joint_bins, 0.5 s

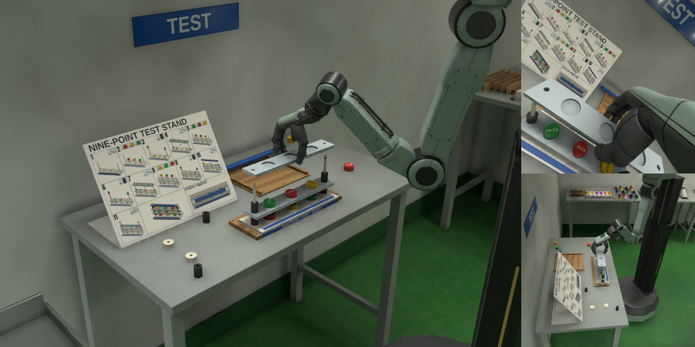R joints -14 5 131 -24 -104 28, 531 46 186, 1 0 -100, 90 -44 1, 50, tips 20 22 148, 31 91 150, 9 92 149, -13 51 67. Torso joints 705. Base. Camera 25 1521 863, 34 -84 -43, -93 -38 0

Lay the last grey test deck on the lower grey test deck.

121 122 127 125 133 136 77 128 128 128 128 128 128 128 128 128 128 128 128 128 128 128 128
